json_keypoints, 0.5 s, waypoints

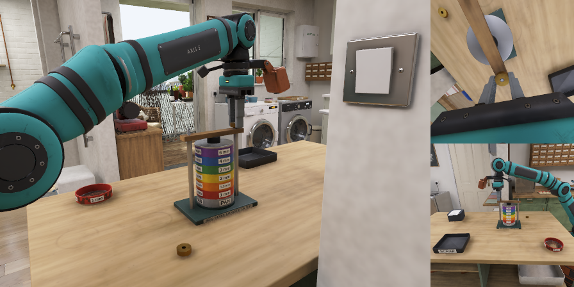R 948 -43 222, 0 0 -100, 51 86 0, 27. Base. Camera 324 -435 342, 78 58 -23, 59 -81 -2
{"arm": {"points": [948.2, -43.0, 342.2, 936.4, -63.5, 222.2, 960.4, -23.2, 222.2]}, "base": [0.0, 0.0, 0.000]}

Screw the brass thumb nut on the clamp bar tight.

{"arm": {"points": [948.8, -42.6, 342.7, 931.2, -39.3, 222.7, 965.7, -46.3, 222.6]}}
